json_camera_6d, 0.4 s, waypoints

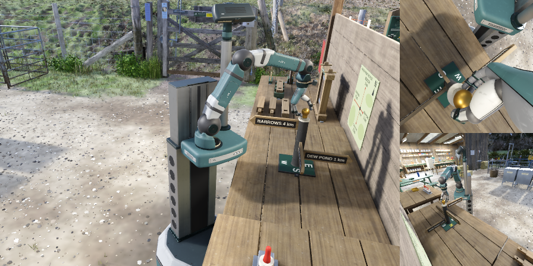R 562 -116 1577, 60 73 34, -80 52 29, 46, tips 15 16 125, 22 77 126, 4 77 125. Base. Camera 931, 1 -90 -44
{"arm": {"position": [0.562, -0.116, 1.577], "rotation": [-0.036, 0.442, -0.896, -0.802, 0.522, 0.290], "gripper": 0.046, "thumb": [0.015, 0.016, 0.125], "index": [0.022, 0.077, 0.126], "middle": [0.004, 0.077, 0.125]}, "base": [0.000, 0.000, 0.000]}

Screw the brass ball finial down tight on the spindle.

{"arm": {"position": [0.562, -0.117, 1.577], "rotation": [0.112, 0.441, -0.891, -0.798, 0.575, 0.184], "gripper": 0.046, "thumb": [0.015, 0.016, 0.125], "index": [0.022, 0.077, 0.126], "middle": [0.004, 0.078, 0.125]}, "base": [0.000, 0.000, 0.000]}
